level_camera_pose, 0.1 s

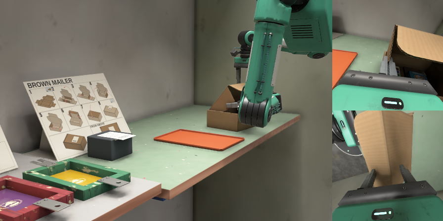R 373 219 1993, 0 100 -1, -77 1 64, 70. L 283 306 1891, -77 14 63, 63 -3 78, 2. Base. Camera 418, 0 17 99, 100 0 0
R593555748500600499423501564070 L571576723423514563563497578002 B500500500

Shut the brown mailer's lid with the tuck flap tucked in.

R591559750498600501423498564065 L571576723423515562563497578004
